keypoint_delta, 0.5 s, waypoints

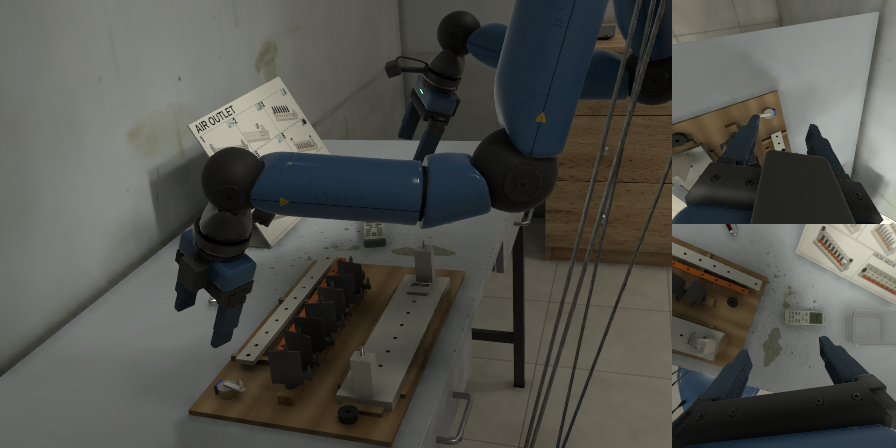R 101 427 1333, -39 91 15, -15 -23 96, 94. L -225 482 857, -35 91 21, -66 -40 63, 67. Base. Camera 645, -4 39 92, 99 10 0

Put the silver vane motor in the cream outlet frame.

R500500500 L499553521559516516439478497 B500500500
